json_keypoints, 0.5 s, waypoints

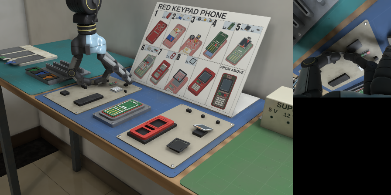R 805 -22 9, 3 -5 -100, 51 -86 5, 7, tips 0 -16 158, 30 125 157, 0 14 161, -30 125 157. Camera -11 -569 398, 84 35 -41, 40 -92 3
{"arm": {"points": [801.2, -16.3, 128.4, 797.6, -10.0, 7.8, 811.6, -33.7, 9.3], "thumb": [0.0, -16.5, 158.3], "index": [30.3, 124.8, 156.9], "middle": [0.0, 14.3, 161.1], "ring": [-30.3, 124.7, 156.6]}}

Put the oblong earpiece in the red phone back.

{"arm": {"points": [802.7, -15.9, 138.5, 798.8, -10.6, 18.1, 810.9, -31.3, 19.2], "thumb": [0.0, -16.2, 157.7], "index": [30.3, 118.3, 161.8], "middle": [0.0, 12.4, 158.9], "ring": [-30.3, 119.3, 161.8]}}
